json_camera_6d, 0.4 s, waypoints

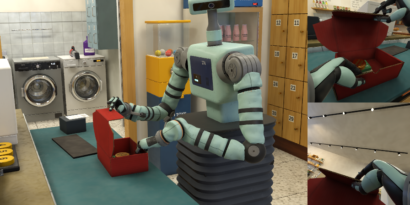R -176 32 1576, -35 43 -84, -32 -89 -32, 0, tips 13 29 103, 14 42 104, 5 41 56. L -48 199 1565, -25 56 79, 92 -10 37, 0, tips 12 -33 105, 18 -46 105, 2 -46 106. Base. Camera 588, -2 -98 -21
{"right": {"position": [-0.176, 0.032, 1.576], "rotation": [0.883, -0.154, -0.443, -0.317, -0.892, -0.323], "gripper": 0.000, "thumb": [0.013, 0.029, 0.103], "index": [0.014, 0.042, 0.104], "middle": [0.005, 0.041, 0.056]}, "left": {"position": [-0.048, 0.199, 1.565], "rotation": [-0.288, -0.824, 0.488, 0.923, -0.104, 0.370], "gripper": 0.000, "thumb": [0.012, -0.033, 0.105], "index": [0.018, -0.046, 0.105], "middle": [0.002, -0.046, 0.106]}, "base": [0.000, 0.000, 0.000]}

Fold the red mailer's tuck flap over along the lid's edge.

{"right": {"position": [-0.177, 0.047, 1.578], "rotation": [0.899, -0.102, -0.426, -0.247, -0.921, -0.300], "gripper": 0.012, "thumb": [0.013, 0.020, 0.104], "index": [0.013, 0.053, 0.104], "middle": [0.005, 0.040, 0.057]}, "left": {"position": [-0.048, 0.199, 1.565], "rotation": [-0.289, -0.824, 0.488, 0.923, -0.105, 0.370], "gripper": 0.016, "thumb": [0.012, -0.023, 0.105], "index": [0.017, -0.055, 0.105], "middle": [0.002, -0.055, 0.106]}, "base": [0.000, 0.000, 0.000]}
